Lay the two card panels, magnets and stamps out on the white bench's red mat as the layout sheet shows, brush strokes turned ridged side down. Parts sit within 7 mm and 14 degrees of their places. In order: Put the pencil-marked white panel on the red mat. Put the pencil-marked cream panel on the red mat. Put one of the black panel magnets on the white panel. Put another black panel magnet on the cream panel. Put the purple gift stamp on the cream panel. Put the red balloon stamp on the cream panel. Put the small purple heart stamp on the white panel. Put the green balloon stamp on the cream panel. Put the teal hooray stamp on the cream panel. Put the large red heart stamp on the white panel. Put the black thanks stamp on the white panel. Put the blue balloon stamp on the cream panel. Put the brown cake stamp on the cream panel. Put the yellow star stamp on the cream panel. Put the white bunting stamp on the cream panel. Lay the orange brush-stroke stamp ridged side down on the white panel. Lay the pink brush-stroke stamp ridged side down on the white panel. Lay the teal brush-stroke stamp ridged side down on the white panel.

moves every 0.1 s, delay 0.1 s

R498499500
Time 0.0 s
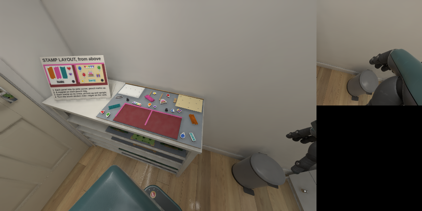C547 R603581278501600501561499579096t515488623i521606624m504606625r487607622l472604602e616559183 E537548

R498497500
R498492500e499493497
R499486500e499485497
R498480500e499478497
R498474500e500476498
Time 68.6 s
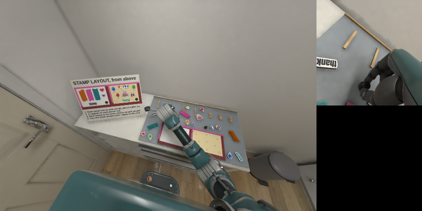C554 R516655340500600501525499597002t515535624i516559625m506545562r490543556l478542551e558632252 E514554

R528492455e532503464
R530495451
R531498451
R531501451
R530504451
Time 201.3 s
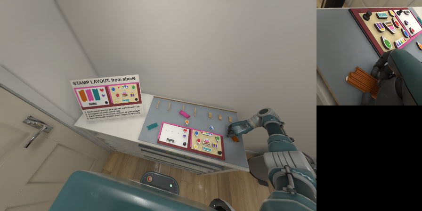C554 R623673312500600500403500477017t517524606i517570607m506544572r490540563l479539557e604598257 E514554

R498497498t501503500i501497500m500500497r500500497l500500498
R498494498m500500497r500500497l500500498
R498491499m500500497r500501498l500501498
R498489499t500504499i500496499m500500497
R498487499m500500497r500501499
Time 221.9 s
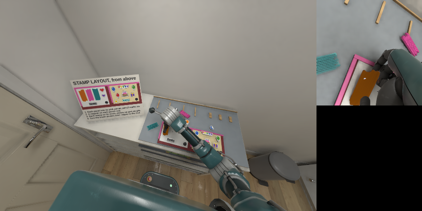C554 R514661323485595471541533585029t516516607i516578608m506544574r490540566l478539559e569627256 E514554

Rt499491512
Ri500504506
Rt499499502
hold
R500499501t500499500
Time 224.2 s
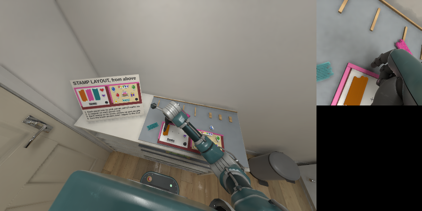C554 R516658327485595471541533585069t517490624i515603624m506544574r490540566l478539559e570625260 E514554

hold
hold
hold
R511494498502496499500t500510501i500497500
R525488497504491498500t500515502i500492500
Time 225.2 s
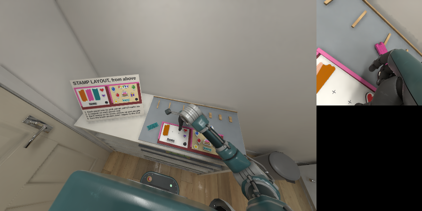C554 R542654325497598481513520597040t515511625i516586625m506544574r490540566l478539559e597614244 E514554

R564501493510478500500t500509500i500488500e550457453
R562504493510478501500t500508500i500488500
R558506493509479502500t500509500i500488500
R547510495508484502500t500510500i500488500
R534512497506489502500t500511500
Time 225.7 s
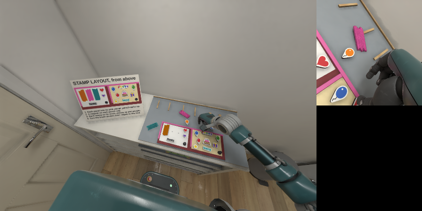C554 R575657322501600497475503597017t515524625i516567626m506544574r490540566l478539559e615594225 E514554

R517509498503494501500i500494500
R506503499i500496500
Rt500504499i500495499
Rt501511496i502488496m500500498r500500498l501500498
Rt500502500i500500499m500500501r499500500l501500500
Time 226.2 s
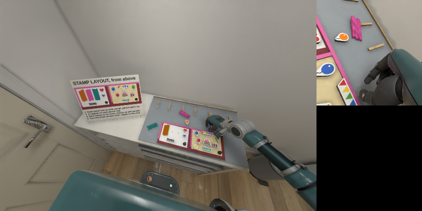C554 R582660322500600501467499595001t515534624i516557625m506544574r490540566l478539559e617591223 E514554

Ri499504501m500500501r500500501
Ri499506502r500500501l500500501
R498499499
hold
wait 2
R499506500
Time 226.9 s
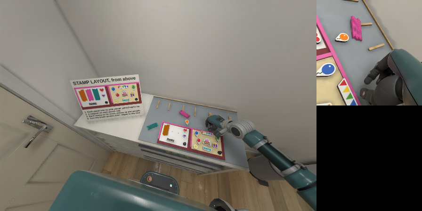C554 R581660322500600501467499595001t515535625i516558625m506544574r490540566l479539559e617591223 E514554

R499512500
R498513499
R498508499
R498504497
R497501495
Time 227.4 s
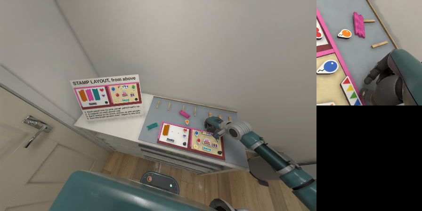C554 R581665321500600501467499595001t515535625i516558625m506544574r490540566l479539559e615594223 E514554

R496499494
R496499495
R497499496
R499499498
R500497500
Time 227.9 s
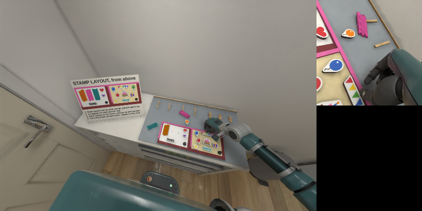C554 R580665320500600501467499595001t515535625i516558625m506544574r490540566l479539559e616593222 E514554

R500494502
R499487501
R499483500
R499488499
R498495499
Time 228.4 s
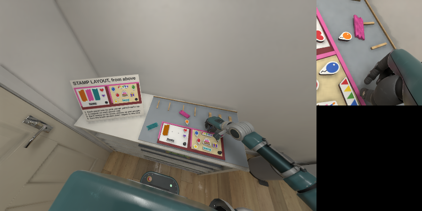C554 R581659320500600501468499595001t515535625i516558625m506544574r490540566l479539559e617591221 E514554

hold
hold
hold
Rt499495501i499507502
Rt499481503i498522503
Rt500465501i499537500
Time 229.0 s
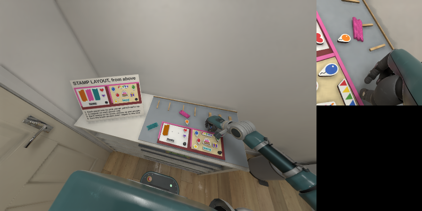C554 R581659320500600501467499595012t514529626i515567628m506544574r490540566l479539559e617591222 E514554

Rt501460497i500538496
Rt501471495
hold
hold
Rt500498500
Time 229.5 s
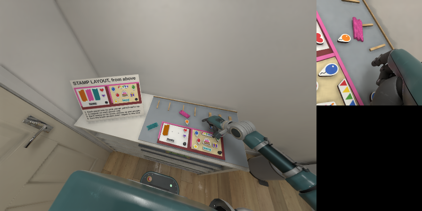C554 R581659320500600501467499595071t515488623i515605624m506544574r490540566l479539559e617591222 E514554

hold
R498500500500498499500t500510502i501492502
R495499504501493499500t500516502i500486502
R490498508501485498500t500512501i500484497
R485498513502476497500t500508498i500489493
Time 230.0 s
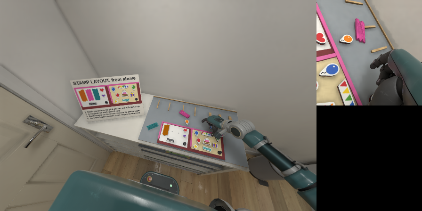C554 R579659322502600501458499591051t515501625i515591625m506544574r490540566l479539559e617591224 E514554

R481499516503469496500t500508492i500490486
R480499519503466496500t500512483i501490485
R479499519504464496500t500510484i500496492
R479499519505463497500t500503492i501497496
R479499518505463497500t499499500i500501500
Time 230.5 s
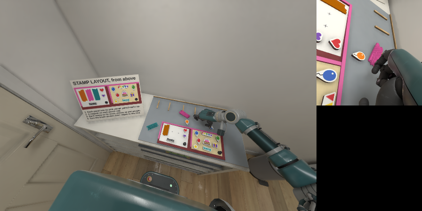C554 R569659332505599510413500550031t516515608i516578609m506544574r490540566l479539559e612596240 E514554

R480499518505463498500t500504501i501495498m500499498r500500499l500500499
R480500519505463499500t500503498i500499499m500499500r500501500l501500500
R480500519506463499500t501506497i501496498m500500499r500500499l500500499
R480501519506463500500t501499498i500502500m500500501r500500501l500500501
R481501519505463500500t500499499
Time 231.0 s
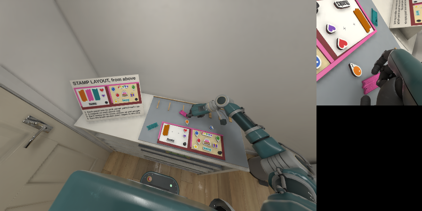C554 R558659343496598521402500478026t516518607i517576607m506543574r490540566l479539559e601600260 E514554

R481502519505463501500
R481504518505464502500t500499500
R483507517504467502500
R486511514503474501500
R490513510503482501500
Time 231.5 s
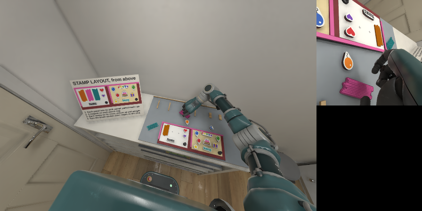C554 R550663352480596521429501429028t516517607i516577607m506543574r490540566l479539560e583597282 E514554

R495509504502491500500
hold
hold
R499499498500500500500
R498500499
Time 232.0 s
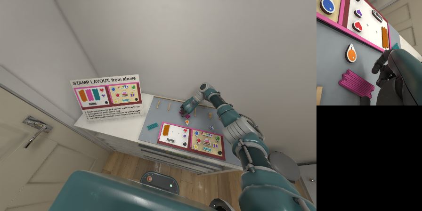C554 R550664353479596521433502426028t516517607i516577607m506543574r490540566l479539560e579597285 E514554

hold
hold
R502496497500497500500
R505495495500493500500
R507500494500491499500
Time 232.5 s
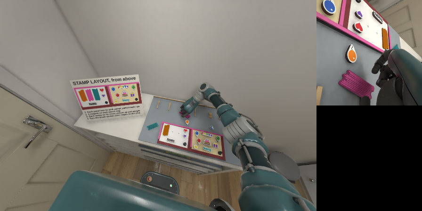C554 R551663352478596520437501423028t516517607i516577607m506543574r490540566l479539560e579596286 E514554

R505507494500492499500
R503506496500495500500
R500502498
hold
hold
